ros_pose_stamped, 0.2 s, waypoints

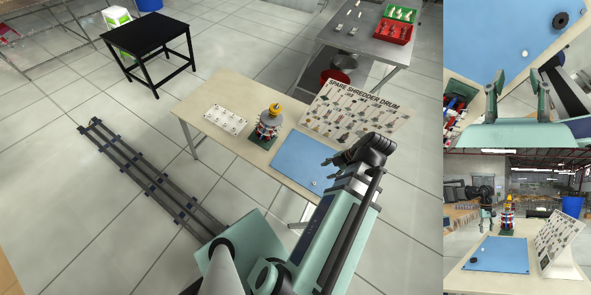R 536 173 135, -5 2 -100, -44 -90 0, 50. Base. Camera -10 226 783, 26 42 -87, 85 -53 0
pose: {position: {x: 0.5361, y: 0.1732, z: 0.1352}, orientation: {x: -0.974, y: 0.224, z: 0.027, w: 0.006}}
gripper: {position: 0.0502}
base: {forward: 0.0000, left: 0.0000, turn_left: 0.000}

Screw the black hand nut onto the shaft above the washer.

pose: {position: {x: 0.5458, y: 0.1072, z: 0.1021}, orientation: {x: -0.988, y: 0.156, z: 0.015, w: 0.000}}
